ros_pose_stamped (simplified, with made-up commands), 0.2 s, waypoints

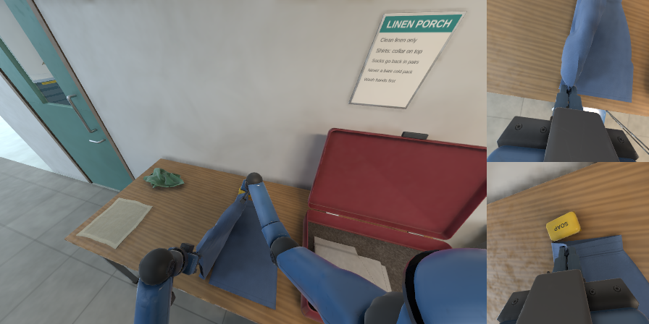R 737 -179 111, 47 -1 -88, -43 -87 -23, 7. L 396 100 202, 40 -23 -89, -49 -87 1, 7. Base. Head -12 38. Camera 115 -18 836, 77 -16 -62, -21 -98 0
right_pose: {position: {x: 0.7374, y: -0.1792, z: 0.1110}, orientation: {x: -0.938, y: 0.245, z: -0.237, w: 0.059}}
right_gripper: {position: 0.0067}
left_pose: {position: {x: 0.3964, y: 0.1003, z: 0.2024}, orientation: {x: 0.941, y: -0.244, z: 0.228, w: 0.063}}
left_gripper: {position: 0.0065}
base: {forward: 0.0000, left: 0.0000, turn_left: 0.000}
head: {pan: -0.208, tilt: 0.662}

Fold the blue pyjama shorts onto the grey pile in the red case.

right_pose: {position: {x: 0.7453, y: -0.1641, z: 0.1116}, orientation: {x: -0.938, y: 0.245, z: -0.238, w: 0.059}}
right_gripper: {position: 0.0077}
left_pose: {position: {x: 0.4047, y: 0.1159, z: 0.2024}, orientation: {x: 0.941, y: -0.243, z: 0.228, w: 0.063}}
left_gripper: {position: 0.0045}
base: {forward: -0.0081, left: -0.0131, turn_left: -0.001}
head: {pan: -0.206, tilt: 0.662}
